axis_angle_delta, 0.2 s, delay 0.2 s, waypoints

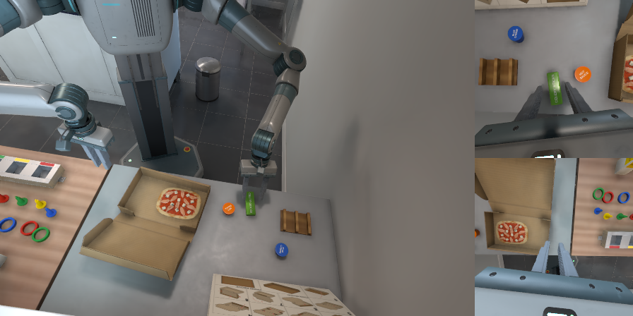R 512 -179 1052, 0 0 -100, -56 -83 0, 22. L 683 314 878, 30 -9 -95, -30 -96 0, 58. Base. Camera 1060 -5 1757, -52 29 -80, 34 93 12

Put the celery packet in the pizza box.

right rotation: 0.23 0.97 0.03 0.5
left position: 0.0 0.0 -1.2; rotation: 0.44 -0.03 -0.90 0.6
base: 0.0 0.0 0.0
